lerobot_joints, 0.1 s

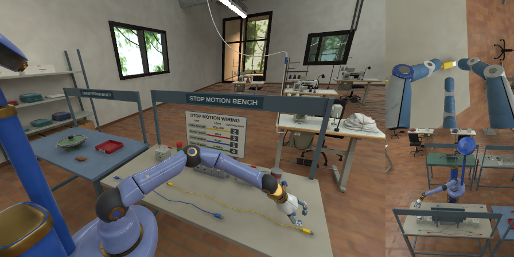R joints 29 72 -58 67 86 35 19, 460 -637 937, 30 -57 -76, -59 -74 32, 32, tips 0 -24 146, 21 12 146, -21 11 146. Torso joints 579. Base. Camera -237 -474 1604, 84 40 -37, 42 -91 -5
{"j1.pos": 29.4, "j2.pos": 72.2, "j3.pos": -57.7, "j4.pos": 67.1, "j5.pos": 86.2, "j6.pos": 34.5, "j7.pos": 19.0, "grip.pos": 22, "thumb_x.pos": 0.0, "thumb_y.pos": -24.1, "thumb_z.pos": 146.3, "index_x.pos": 20.8, "index_y.pos": 11.8, "index_z.pos": 146.3, "middle_x.pos": -20.8, "middle_y.pos": 11.5, "middle_z.pos": 146.3, "t1.pos": 579.5, "forward.pos": 0.0, "left.pos": 0.0, "turn_left.pos": 0.0}

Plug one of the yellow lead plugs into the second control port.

{"j1.pos": 26.0, "j2.pos": 76.8, "j3.pos": -62.6, "j4.pos": 64.9, "j5.pos": 81.0, "j6.pos": 31.0, "j7.pos": 37.0, "grip.pos": 23, "thumb_x.pos": 0.0, "thumb_y.pos": -24.1, "thumb_z.pos": 146.3, "index_x.pos": 21.0, "index_y.pos": 11.5, "index_z.pos": 146.3, "middle_x.pos": -21.1, "middle_y.pos": 11.6, "middle_z.pos": 146.4, "t1.pos": 579.5, "forward.pos": 0.0, "left.pos": 0.0, "turn_left.pos": 0.0}
